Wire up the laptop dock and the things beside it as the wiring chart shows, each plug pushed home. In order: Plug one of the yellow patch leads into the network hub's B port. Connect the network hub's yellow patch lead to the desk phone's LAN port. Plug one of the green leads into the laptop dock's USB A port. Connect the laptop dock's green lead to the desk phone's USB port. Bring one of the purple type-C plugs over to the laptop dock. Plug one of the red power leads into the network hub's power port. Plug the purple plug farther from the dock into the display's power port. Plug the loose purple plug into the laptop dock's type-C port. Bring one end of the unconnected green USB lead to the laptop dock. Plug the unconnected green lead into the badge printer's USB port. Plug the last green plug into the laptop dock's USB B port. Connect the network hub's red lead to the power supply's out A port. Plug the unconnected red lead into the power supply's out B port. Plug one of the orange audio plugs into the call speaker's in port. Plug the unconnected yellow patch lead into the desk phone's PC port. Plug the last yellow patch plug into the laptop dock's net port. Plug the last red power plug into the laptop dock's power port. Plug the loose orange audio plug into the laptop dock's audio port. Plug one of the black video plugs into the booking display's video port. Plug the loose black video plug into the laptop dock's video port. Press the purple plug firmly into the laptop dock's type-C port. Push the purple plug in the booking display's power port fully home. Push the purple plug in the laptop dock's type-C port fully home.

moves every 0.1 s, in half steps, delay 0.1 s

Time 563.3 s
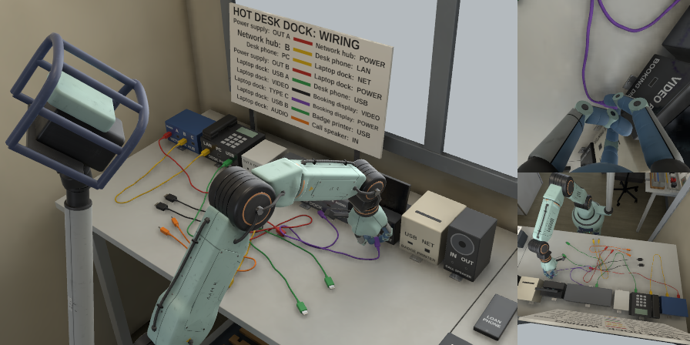C535 R550784565510597522568477570032t500529602i499510643m486531649e479694503

R479510475481516504500
R482510478484514505500
R487508486490508503500
R495504496
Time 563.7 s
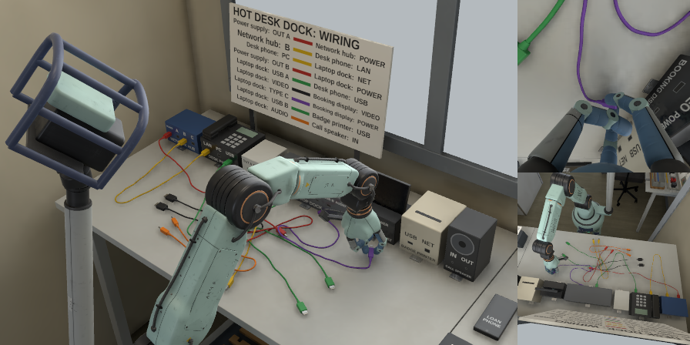C535 R546786560509599508576488564032t500529602i500510644m484530650e477693504

R500500500498500501500
hold
hold
Ri503502501m499493499
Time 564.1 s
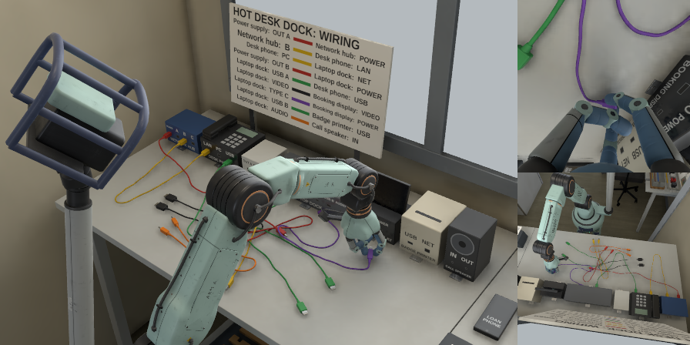C535 R546786560508599507576489564032t500528602i500510644m484530650e478693504

Ri511507500m496478497
Ri511507499
Ri510508498m499485496
Ri511508500m499492498
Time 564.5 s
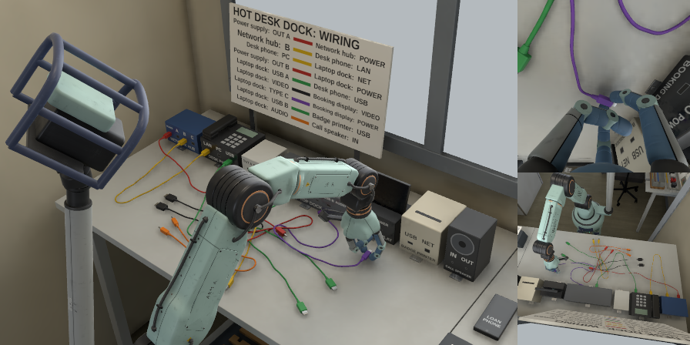C535 R546786560508599507576489564030t500529602i509516644m479510648e478693504

Ri506500502m499496499
Ri504495503
Ri501492502
hold
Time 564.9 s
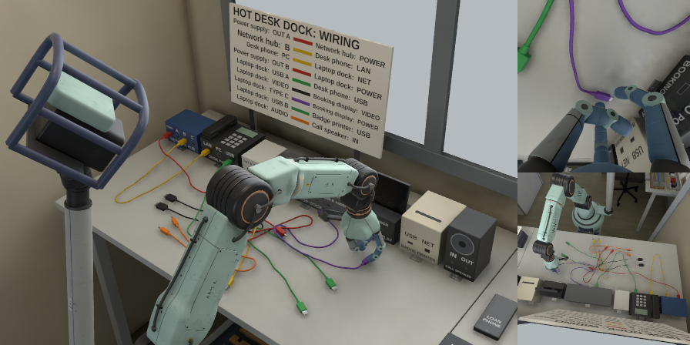C535 R546786560508599507576489564033t500528602i518516646m478505646e478693504

Ri500496500
hold
hold
Ri499498500m504498498
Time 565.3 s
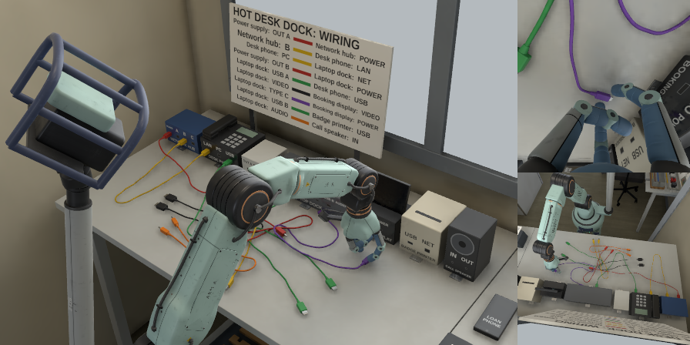C535 R546786560508599507576489564032t500528602i518511646m478505646e478693504

Rm505502500
Rm504504501
Rm502505501
hold
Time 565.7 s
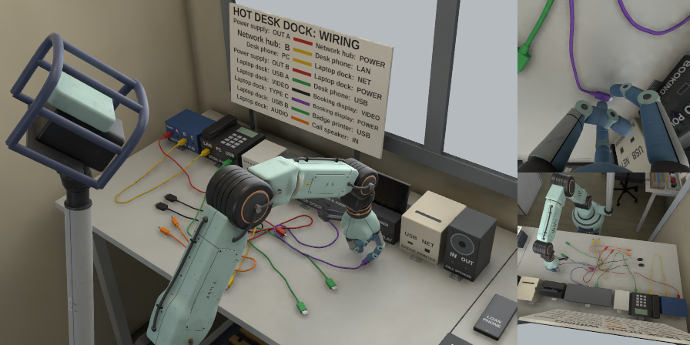C535 R546786560508599507576489564028t500529602i517509646m483508646e478693504

hold
hold
hold
hold
R503500489494488506500
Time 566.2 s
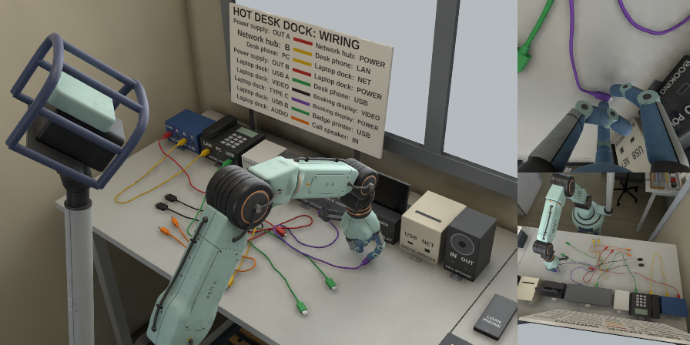C535 R546786560508599507576489564028t500528602i517509646m483509646e478693504

R506500478489478509500
R507500484492484507500
hold
R500500500
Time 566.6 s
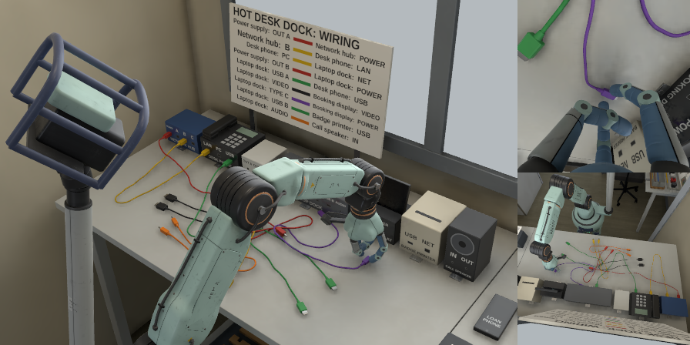C535 R547786557503600503570496572028t500529602i517509646m483509646e480695505

hold
hold
R500502500498498501500
R500506500
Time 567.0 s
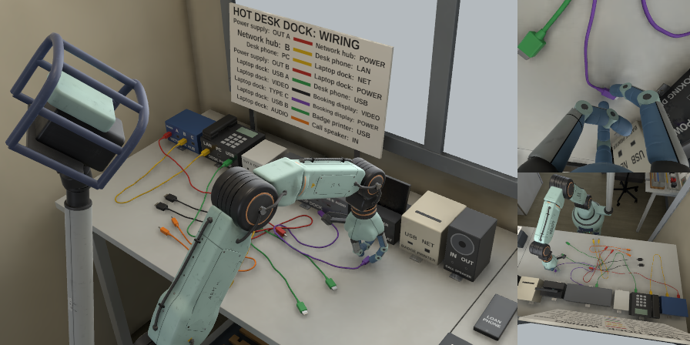C535 R547786557503600503569496572028t500528602i517509646m483509646e480695505

R500510500
R499510498
R500508500
R500508500
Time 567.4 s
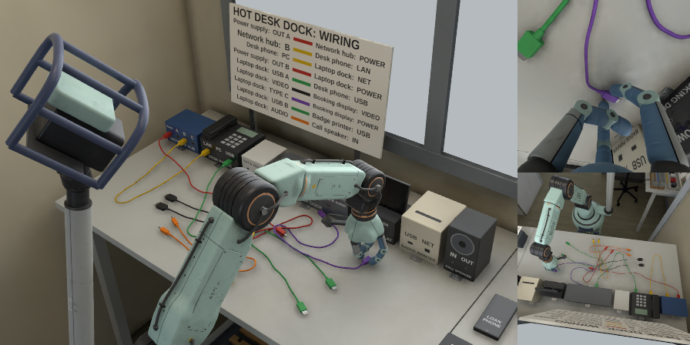C535 R547788556502600502569497573028t500528602i517509646m483509646e480696506

R500508500
R500508500
R500500500i500501501m500500501
Ri500502502m501501502
Ri500502502
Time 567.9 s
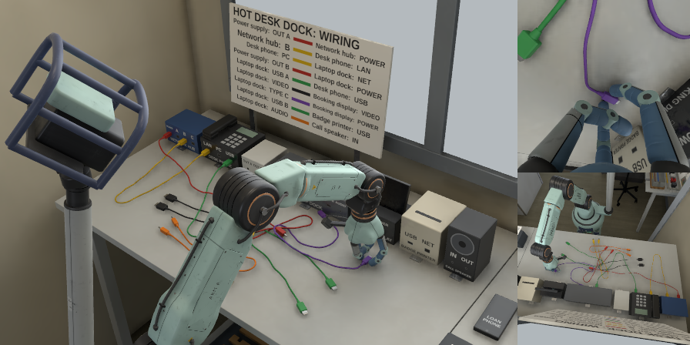C535 R547789557502600502569497573028t500529602i517509646m483509646e481696506

hold
Rm500501500
Ri500501500m500501499
R500502500i500501499m499501498
R500500500
R502498499i501501499m499500500
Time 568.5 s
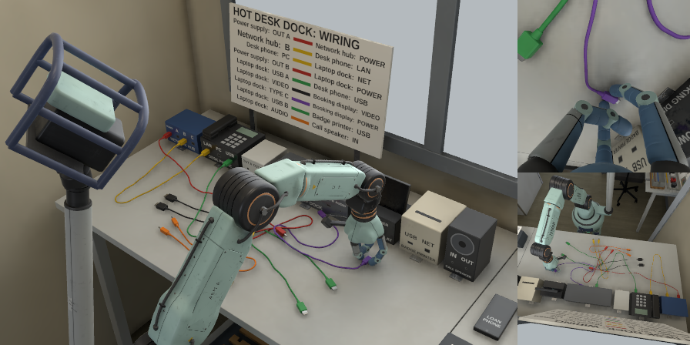C535 R547789557502600502569497573028t500529602i516510647m484510646e481696506

Ri501500500
R500498500i500499500m500499501
hold
R500500500i493496500m505497500
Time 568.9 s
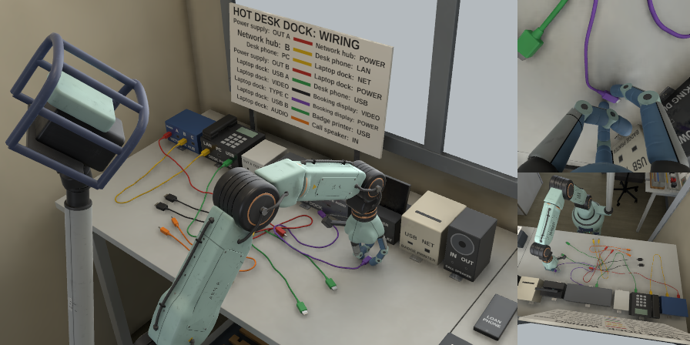C535 R547788556502600502569497573029t500528602i517510646m483510647e481696506

hold
hold
Ri497498500m503498500
Ri495497499m505498499
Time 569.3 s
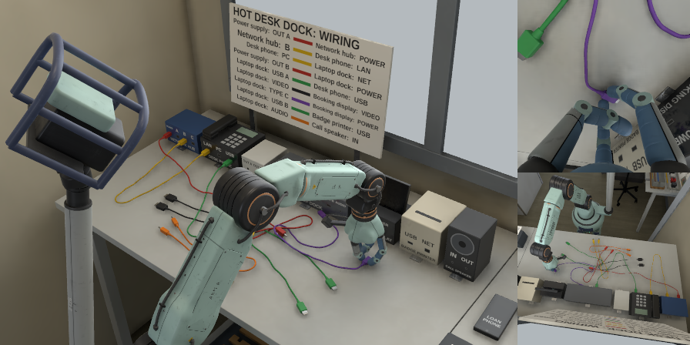C535 R547788556502600502569497573023t500529602i512507647m486508647e481696506

Ri493496498m507497498
Ri491496497m508498497
Ri490497496m509498497
Ri489499495m510499496
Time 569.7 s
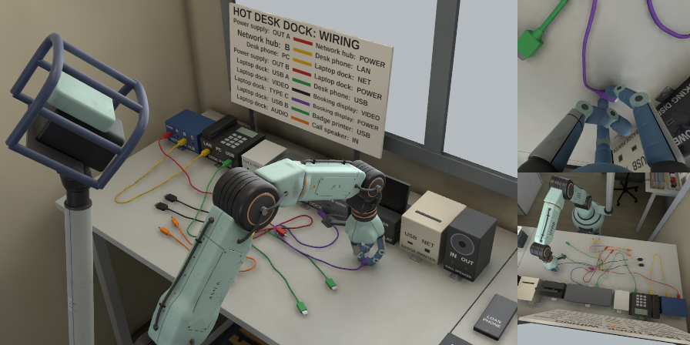C535 R547788556502600502569497573020t500528602i511504648m487506647e481696506

Ri489501493m511500495
hold
hold
hold
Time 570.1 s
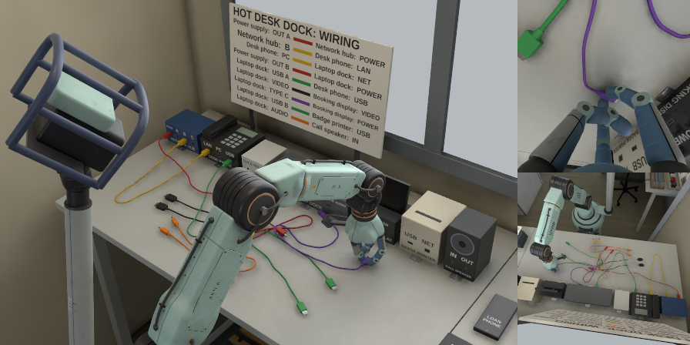C535 R547788556502600502569497573020t500528602i511505646m487506647e481696506

R497496499
R494488494
R486478487500504500500
R478474483500508500500
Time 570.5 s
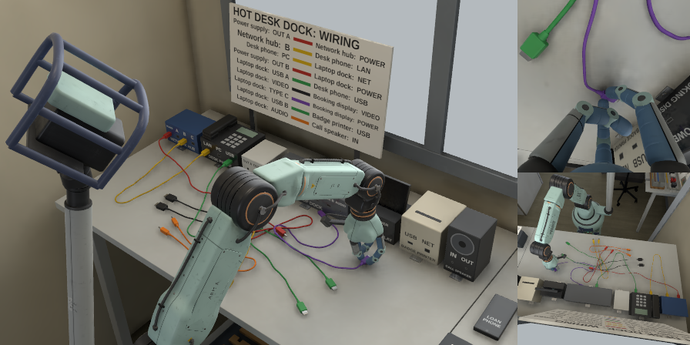C535 R546787555502600502569497572021t500529602i511506646m487507647e480695505

R470476476500520500500
R464482470500534500500
R460486468500540500500
R463492468500542500500
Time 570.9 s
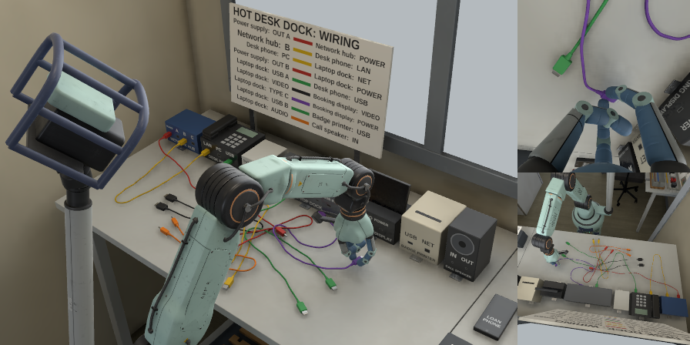C535 R539782550503600502581496558021t500528602i511506646m487507647e473689500

R462498467500540500500
R460504468499534503500
R466512473499520503500
R476522479
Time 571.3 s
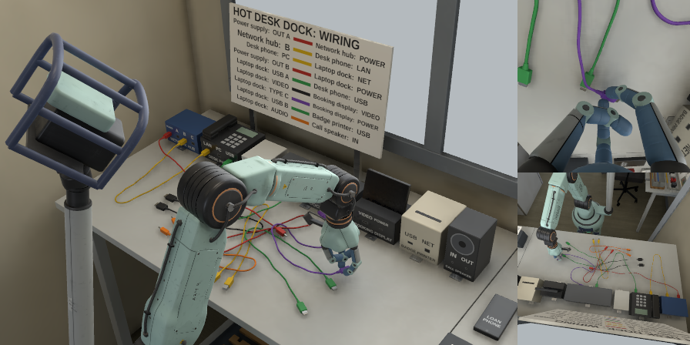C535 R530782543503600501594497533021t500528602i511506646m487507647e466684495

R486522487
R494516494
hold
R500502500
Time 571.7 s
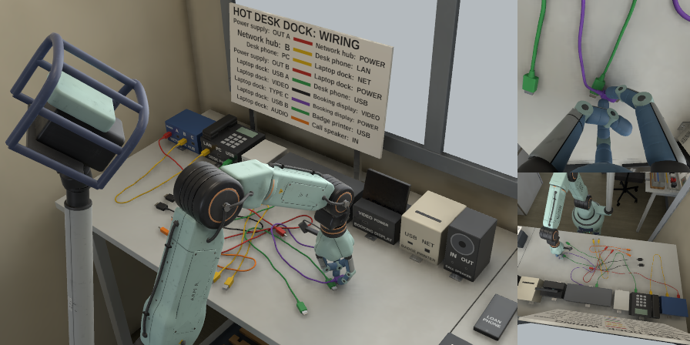C535 R527786540503600501595497533021t500529602i511506646m487507647e465683493

hold
hold
Ri507504500m496502500
Ri511507499m493504500
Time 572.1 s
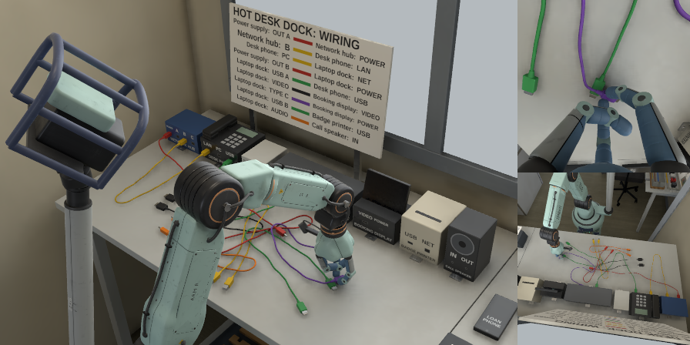C535 R527786540503600501594497533021t500528602i511506646m487507647e465683494

Ri512506499m491504500
Ri505502501m497502500
Ri499499502m501500500
Ri496498502
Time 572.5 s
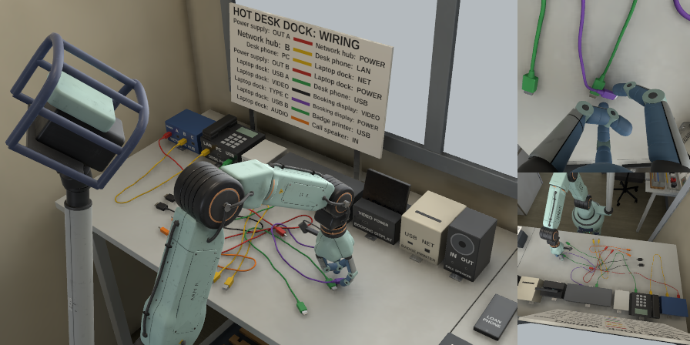C535 R527786540503600501594497533033t500529602i521512645m481511647e465683494

hold
hold
hold
hold
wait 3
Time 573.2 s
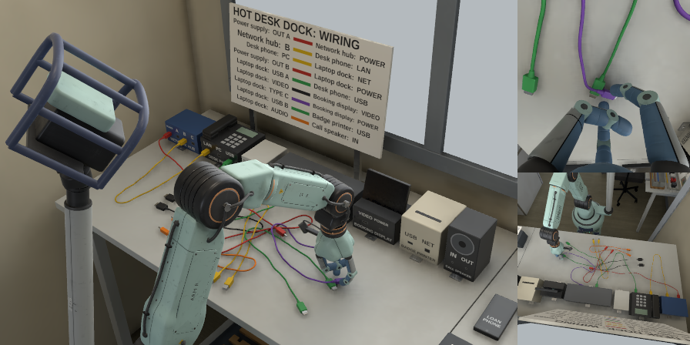C535 R527786540503600501594497533029t500529602i517510647m483510647e465683494

hold
R495502499501500495500
R491502496505502493500
R494506497
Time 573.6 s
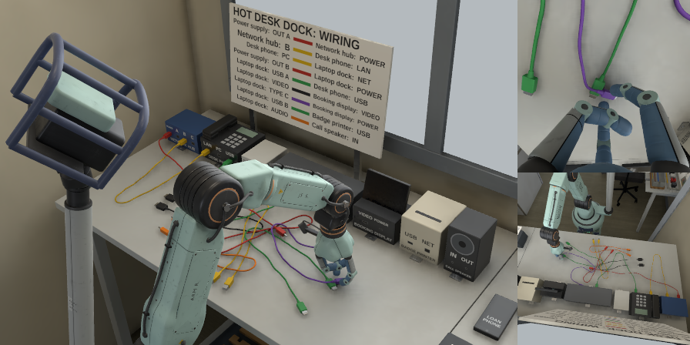C535 R527787540504600501594495533029t500528602i517510647m483510647e464682493

R499512498501500497500
R500512500
R500506500
hold
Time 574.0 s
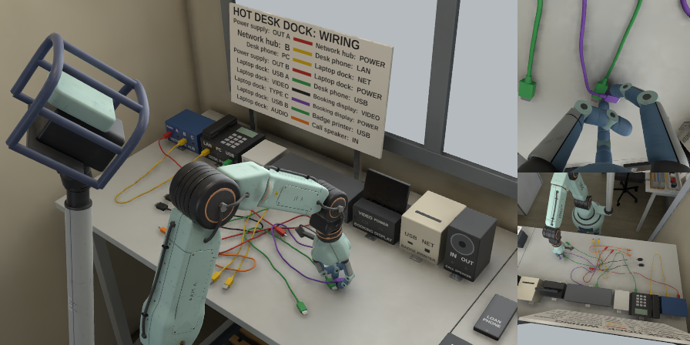C535 R526788540507600502595493532029t500528602i517510647m483510647e463682492

hold
hold
hold
hold
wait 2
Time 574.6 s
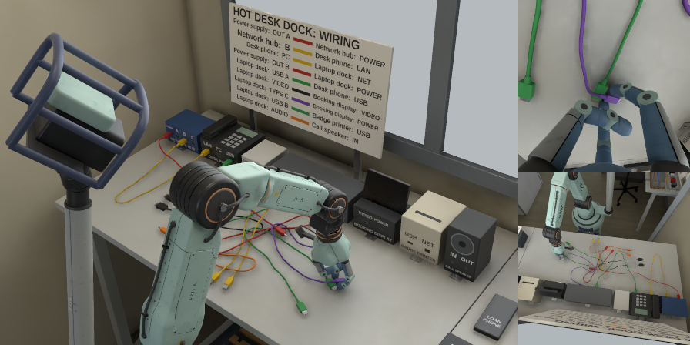C535 R526789540507600502594493532029t500529602i517510647m483510647e463682493

hold
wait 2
Ri492495500m508495500
hold
Rm507496500
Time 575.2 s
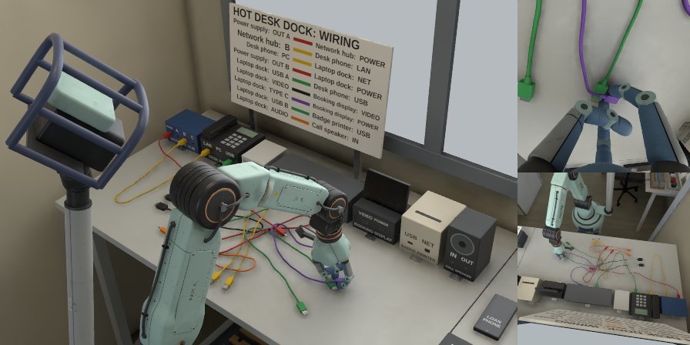C535 R526789540507600502594493532024t500529602i514508647m486508647e463682493

Ri493497499m508496499
Ri489496497m512496496
Ri486496495m515495494
Ri483496493m518495491
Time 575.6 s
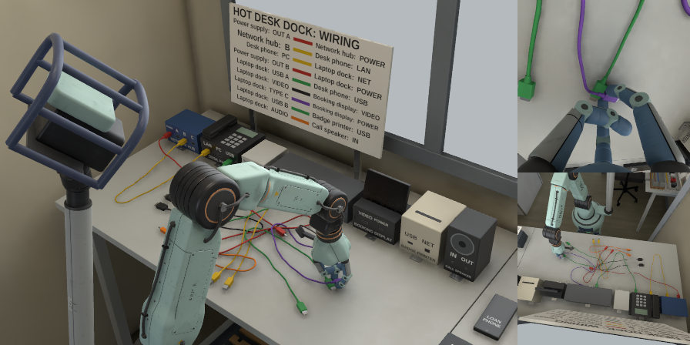C535 R526788540507600502594492532020t500528602i512505649m488505649e463682492

Ri480497490m520495489
Ri478498488m522496487
hold
hold
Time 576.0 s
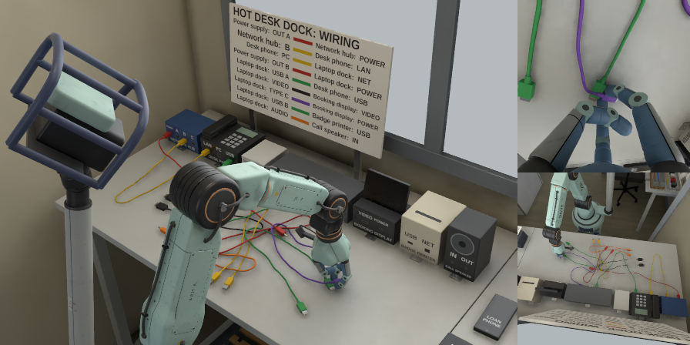C535 R526789540507600502594493532019t500528602i511504648m488504648e463682492

hold
R498494501
R498490501
R500486500
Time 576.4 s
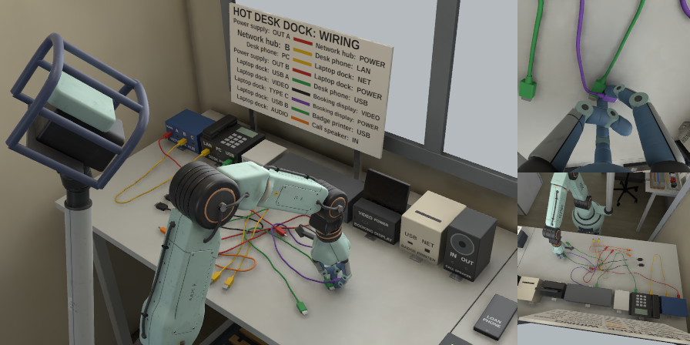C535 R526788540507600502594493532019t500529602i511504648m488504647e463682492

R502486499
R500490500
hold
R500500500
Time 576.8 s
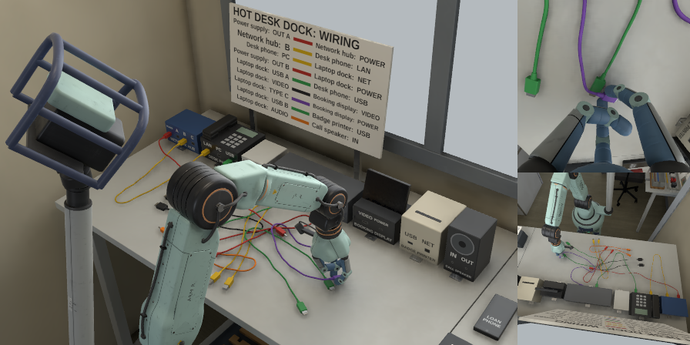C535 R526786540507600502594493532019t500528602i511504648m488504647e462681492

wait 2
R501496502
R505490504
R512486512
R520486518
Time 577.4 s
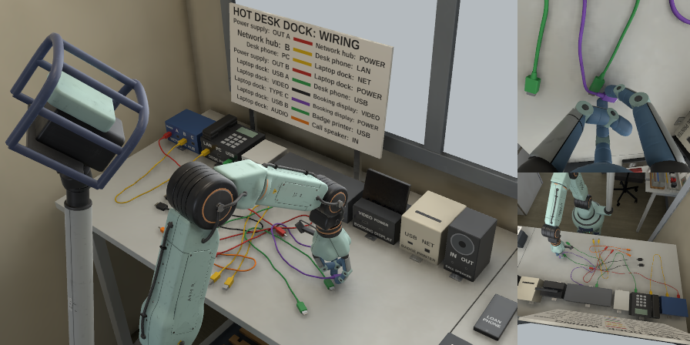C535 R527784540507600502594492532019t500529602i511504648m488504647e462681492

R528488528501494497500
R534490534503486494500
R535492535505478493500
R536494534507472489500
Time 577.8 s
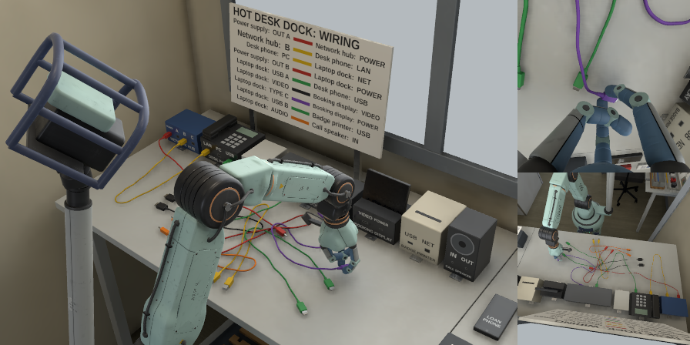C535 R532782546509600504593490537019t500528602i512504648m489504647e465683494

R535496535509468488500
R534498534511464487500
R534498534512464488500
R532500535512466488500
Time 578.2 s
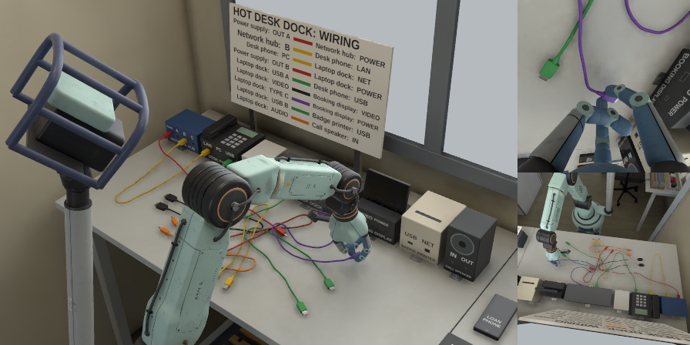C535 R540781554515598513580480557019t500529602i512505648m489503647e468685497

R532504539511470491500
R530504540510478494500
R530506540507486496500
R527504538
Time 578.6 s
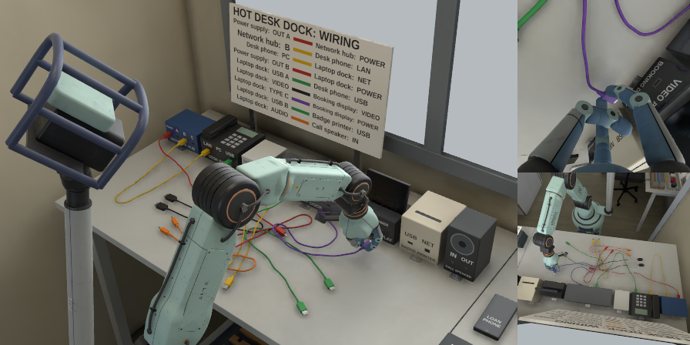C535 R548781563517596524564471571019t500528602i512505648m489502647e473688499

R521504532
R517502525
R511500515
R508500509
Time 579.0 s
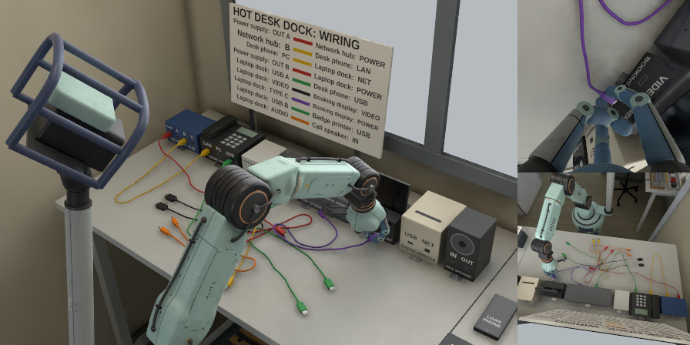C535 R553782570517595525562469572019t500528602i511506648m489502646e477693504

hold
hold
hold
hold
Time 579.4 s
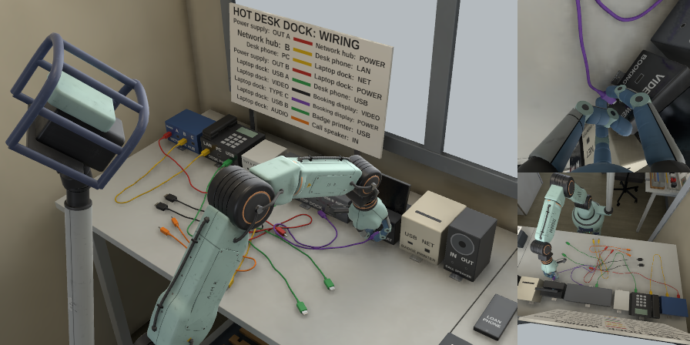C535 R554782571517595526562469572019t500529602i511506648m489502646e478694504

hold
hold
hold
hold
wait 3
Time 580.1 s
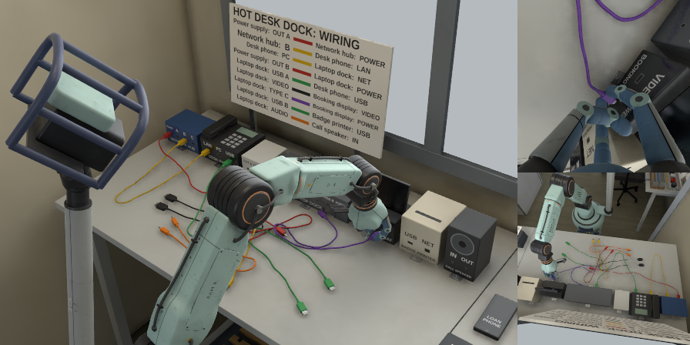C535 R554782571517595526562469572019t500529602i511506648m489502646e478694504

hold
hold
hold
hold
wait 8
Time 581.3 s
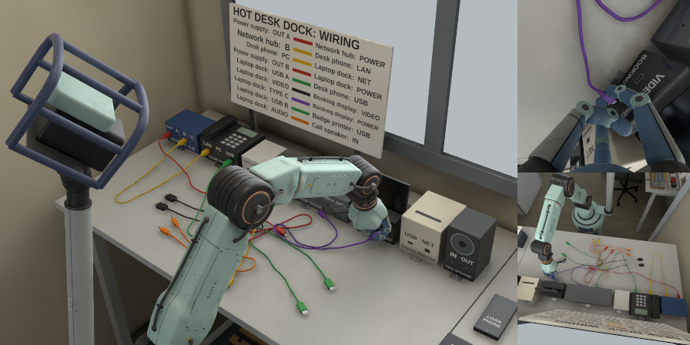C535 R554782571517595526562469572019t500529602i511506648m489502646e478694504

hold
hold
hold
hold
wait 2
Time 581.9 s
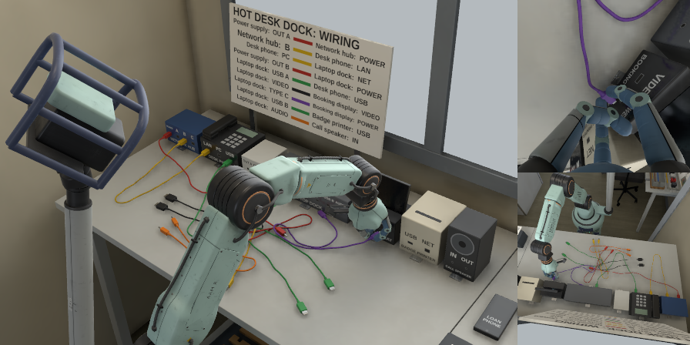C535 R554782571517595526562469572019t500528602i511506648m489502646e478694504

hold
hold
hold
hold
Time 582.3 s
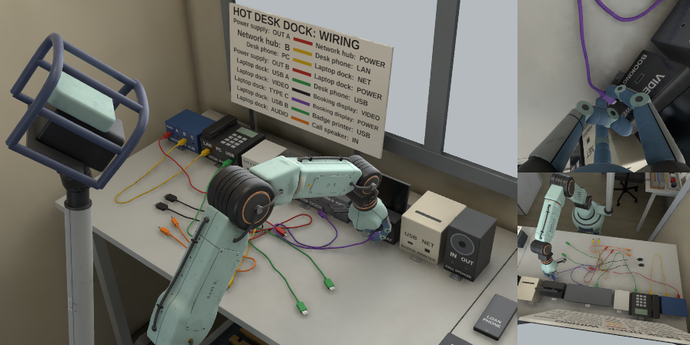C535 R554782571517595526562469572019t500529602i511506648m489502646e478694504

hold
hold
hold
hold
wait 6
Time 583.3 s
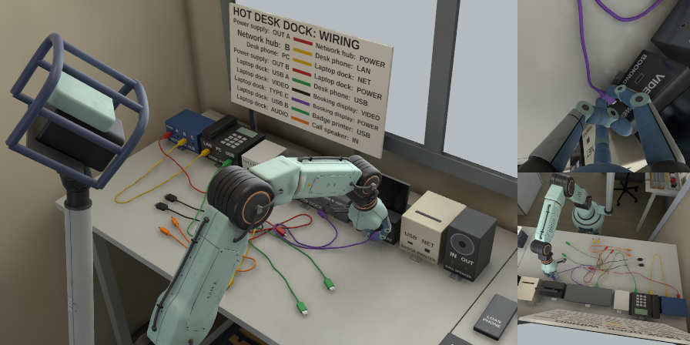C535 R554782571517595526562469572019t500529602i511506648m489502646e478694504

hold
hold
hold
hold
hold
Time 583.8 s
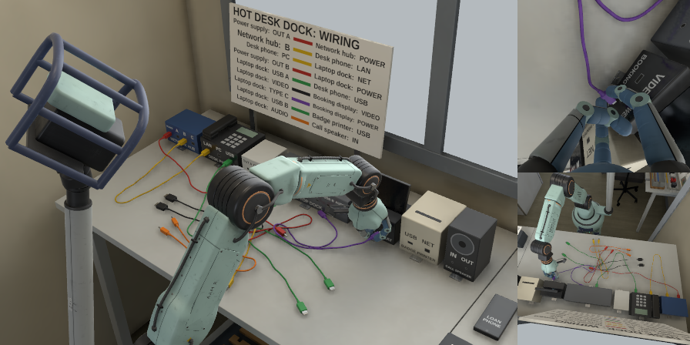C535 R554782571517595526562469572019t500528602i511506648m489502646e478694504

hold
hold
hold
hold
hold
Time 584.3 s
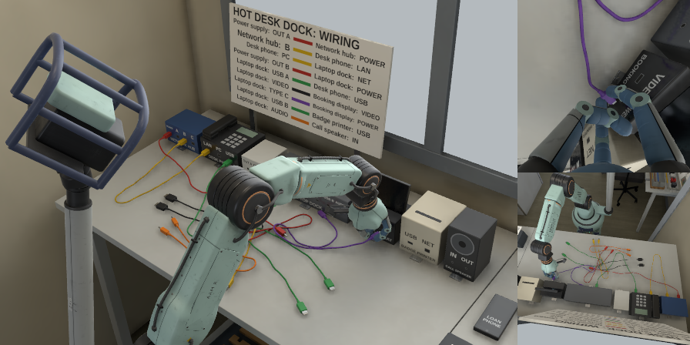C535 R554782571517595526562469572019t500529602i511506648m489502646e478694504

hold
hold
hold
hold
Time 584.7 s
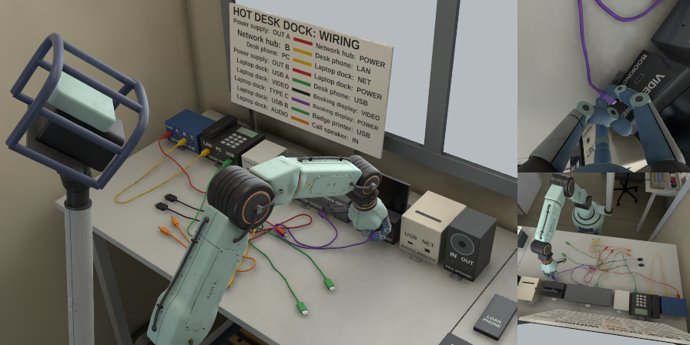C535 R554782571517595526562469572019t500528602i511506648m489502646e478694504

hold
hold
hold
hold
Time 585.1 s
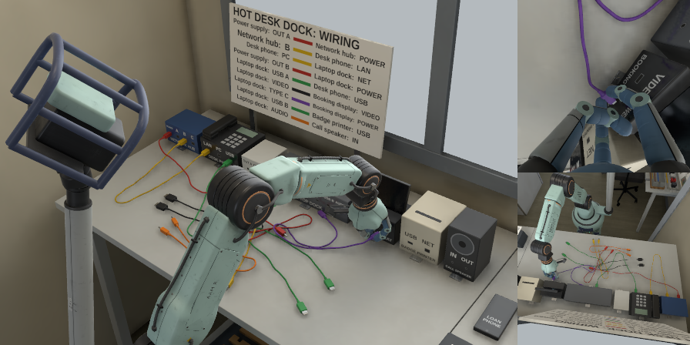C535 R554782571517595526562469572019t500529602i511506648m489502646e478694504

hold
hold
hold
hold
hold
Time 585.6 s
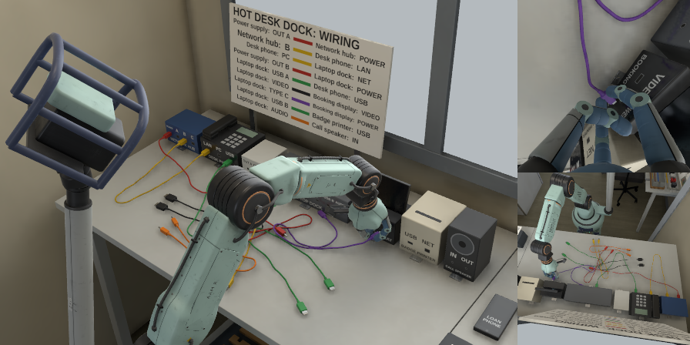C535 R554782571517595526562469572019t500528602i511506648m489502646e478694504

hold
hold
hold
hold
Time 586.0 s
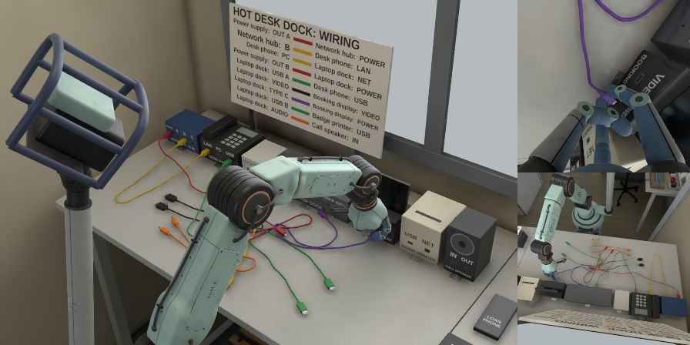C535 R554782571517595526562469572019t500528602i511506648m489502646e478694504

hold
hold
hold
hold
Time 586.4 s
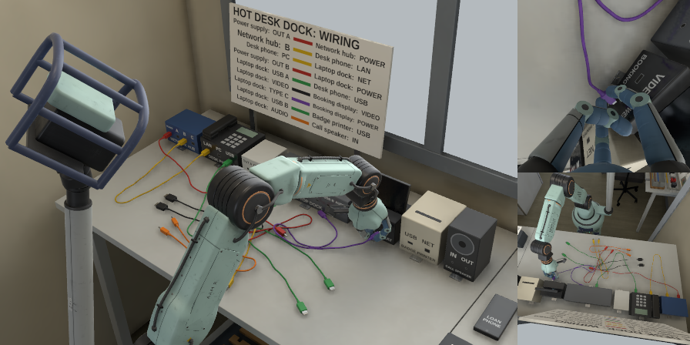C535 R554782571517595526562469572019t500529602i511506648m489502646e478694504

hold
hold
hold
hold
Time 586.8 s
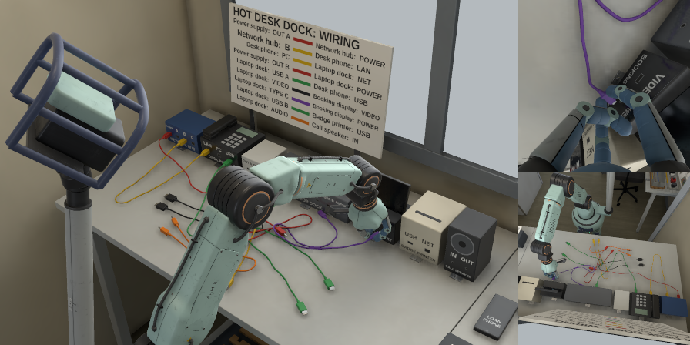C535 R554782571517595526562469572019t500528602i511506648m489502646e478694504

hold
hold
hold
hold
